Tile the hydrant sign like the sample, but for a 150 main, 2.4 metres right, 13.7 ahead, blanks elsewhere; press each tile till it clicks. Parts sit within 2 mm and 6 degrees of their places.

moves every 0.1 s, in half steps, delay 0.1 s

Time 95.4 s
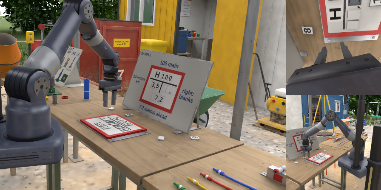C514 R468612626501600500440500420045e440502564

R502498599503474501500
R500500589502478499500
R500506563502486499500
R501514532500492500500
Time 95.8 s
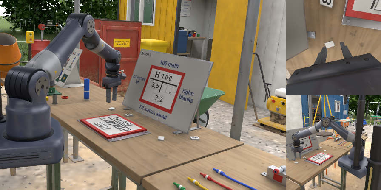C514 R468613645500600500453500412045e440516574

R501518513
R499520503
R499516498
R501512497
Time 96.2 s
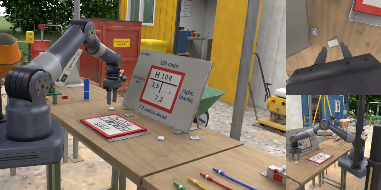C514 R468617647500600500455500411045e441520576

R501506497
hold
hold
hold
R500512500
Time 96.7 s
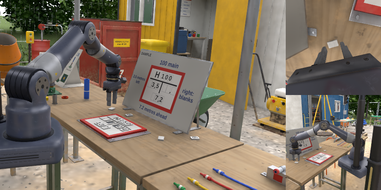C514 R468618647500600500455500411045e441520576

R500528500
R502528499
R501518497
hold
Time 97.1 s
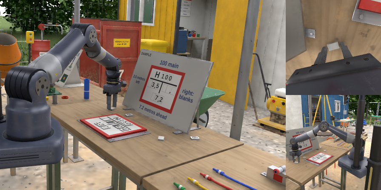C514 R468623647500600500455500411045e442523577

hold
R499498498
R499498498502500499460
R499498498502500499460
R499498498500500500460
